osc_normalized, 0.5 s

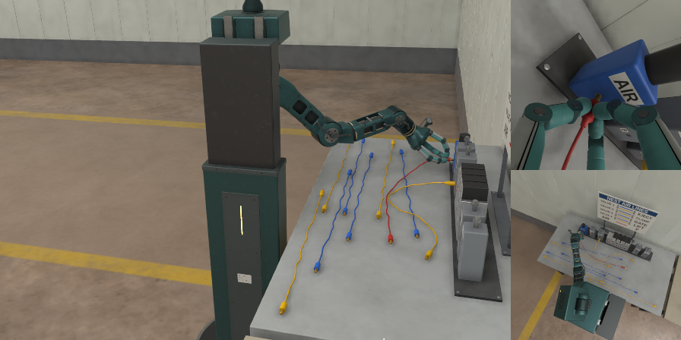R 389 -596 61, -13 -84 -53, -89 -13 43, 7, tips 0 -15 151, 4 3 147, -13 8 151. Base. Camera -1620 -495 874, 87 27 -40, 28 -96 -4

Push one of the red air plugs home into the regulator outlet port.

[0.004, -0.048, -0.001, 0.000, 0.000, 0.000, 1.00, 0.000, 0.016, -0.009, -0.027, -0.011, -0.016, 0.017, -0.015, -0.015, -0.001, 0.000, 0.001]
